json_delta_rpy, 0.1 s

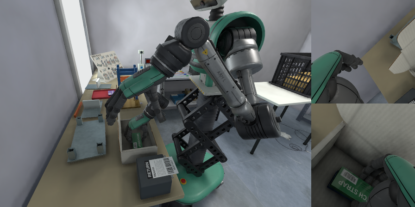R 399 243 30, 2 0 -100, 98 18 2, 41, tips 15 19 124, 21 75 126, 4 75 125, -13 74 122, -27 71 110. L 382 449 301, 0 0 -100, -100 0 0, 96, tips 15 12 123, 21 -106 124, 4 -106 125, -13 -107 122, -28 -104 102. Base. Camera 361 753 501, -7 -88 -47, -100 6 4

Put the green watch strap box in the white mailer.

{"right": {"position": {"x": 0.0, "y": 0.0, "z": 3.6}, "grip": 0.45, "thumb": {"thumb_x": 0.0, "thumb_y": -1.9, "thumb_z": 0.2}, "index": {"index_x": 0.0, "index_y": 1.4, "index_z": 0.1}, "middle": {"middle_x": 0.0, "middle_y": 1.9, "middle_z": 0.2}, "ring": {"ring_x": 0.0, "ring_y": 1.0, "ring_z": 0.0}, "little": {"little_x": 0.0, "little_y": 0.9, "little_z": 0.0}}}
